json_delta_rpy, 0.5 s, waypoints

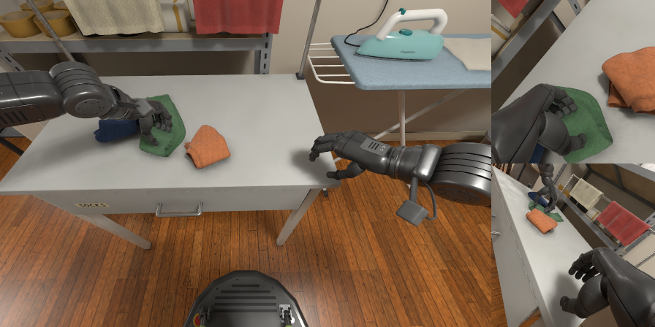R 409 -184 878, 28 27 -92, 65 65 39, 40, tips 15 19 125, 21 74 125, 4 75 125, -13 75 122, -27 77 109. L 533 239 851, -5 1 -100, -96 29 5, 43, tips 15 -18 124, 21 -75 125, 4 -76 125, -13 -76 122, -28 -78 109. Base. Head 0 46. Camera 153 0 1253, 57 0 -82, 0 -100 0

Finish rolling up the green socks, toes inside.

{"right": {"position": {"x": -0.2, "y": -0.7, "z": -0.1}, "rotation": {"roll": 0.6, "pitch": -0.1, "yaw": 0.6}, "thumb": {"thumb_x": -0.2, "thumb_y": 0.4, "thumb_z": -0.6}, "index": {"index_x": -0.1, "index_y": 0.3, "index_z": -0.3}, "middle": {"middle_x": 0.0, "middle_y": 0.1, "middle_z": 0.0}, "ring": {"ring_x": 0.3, "ring_y": 0.5, "ring_z": -0.3}, "little": {"little_x": 0.4, "little_y": 0.4, "little_z": -0.1}}, "left": {"position": {"x": -0.2, "y": 0.2, "z": -4.4}, "rotation": {"roll": 0.2, "pitch": -0.2, "yaw": -0.3}, "grip": 0.34, "thumb": {"thumb_x": 0.0, "thumb_y": -5.1, "thumb_z": 0.0}, "index": {"index_x": 0.0, "index_y": 5.0, "index_z": 0.0}, "middle": {"middle_x": 0.0, "middle_y": 5.0, "middle_z": 0.0}, "ring": {"ring_x": 0.0, "ring_y": 5.0, "ring_z": 0.0}, "little": {"little_x": 0.0, "little_y": 6.0, "little_z": 0.0}}, "base": {"forward": 0.3, "left": 0.0, "turn_left": 0.0}}
